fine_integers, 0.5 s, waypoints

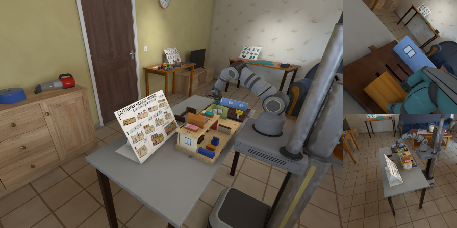R 466 -320 41, 0 0 -100, 0 -100 0, 4, tips 13 28 105, 20 45 106, 5 46 105. Base. Camera 33 958 637, 51 -73 -46, -81 -58 2
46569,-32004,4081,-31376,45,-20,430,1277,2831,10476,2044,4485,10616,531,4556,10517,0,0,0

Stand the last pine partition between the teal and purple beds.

46587,-31987,7485,-31374,43,-17,0,1380,4138,10040,1864,3801,10330,524,4109,10279,1,-12,0
